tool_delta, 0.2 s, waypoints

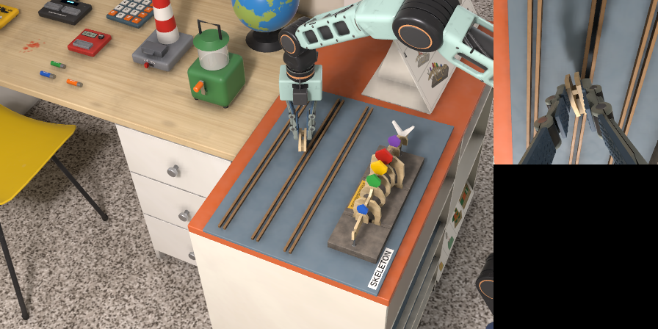R 28 1201 1225, 0 100 0, 100 0 -9, 18. Base. Camera 1277, -7 73 68, 100 9 0

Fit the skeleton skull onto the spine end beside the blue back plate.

R452514490499500511482 B500500500
